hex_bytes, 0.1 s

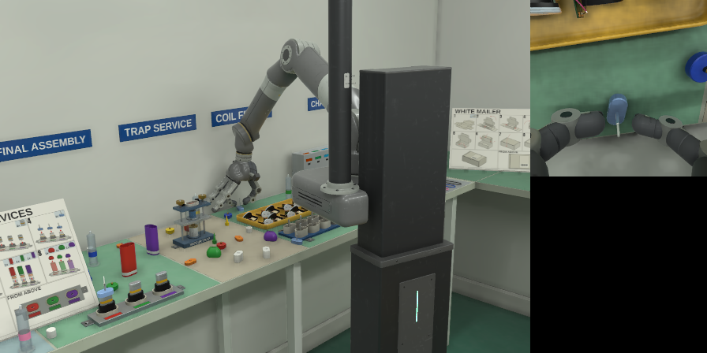R -113 611 2013, -12 99 8, -84 -6 -54, 27, tips 0 -26 158, 30 121 161, 0 24 160, -30 122 159. Base. Camera 1434, -1 24 97, 100 3 0

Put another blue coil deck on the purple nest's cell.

8087FE835800800800D36800800800800800800800800800800800800800800800
